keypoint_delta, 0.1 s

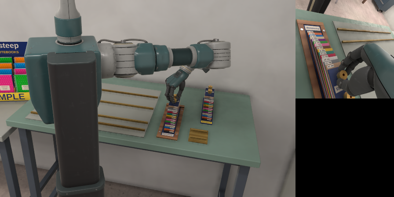R 158 689 1269, -1 100 0, -84 -1 -55, 12, tips 14 33 125, 23 61 125, 6 60 125, -10 42 56, -22 41 51. Base. Camera 768, 2 48 88, 100 -4 0

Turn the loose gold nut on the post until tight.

R499501499492499491509500511t502518494i499493498m500493497r500500501l501500501 B500500500
